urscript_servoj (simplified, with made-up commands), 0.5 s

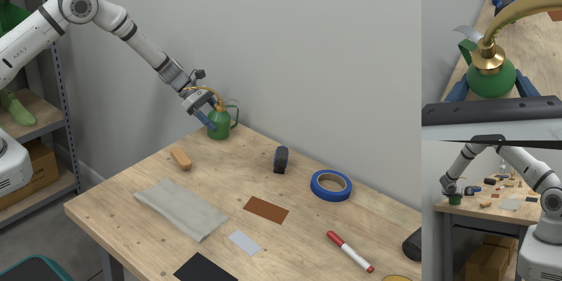R joints 19 51 88 -86 44 127, 678 -371 55, 19 -80 -57, -97 -24 1, 75. Torso joints 545. Camera -229 -1118 781, 63 54 -57, 67 -74 4
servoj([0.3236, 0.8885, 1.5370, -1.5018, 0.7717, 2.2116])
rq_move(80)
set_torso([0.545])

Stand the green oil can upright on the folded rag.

servoj([0.3966, 0.7333, 1.6807, -1.5143, 0.7482, 2.1926])
rq_move(103)
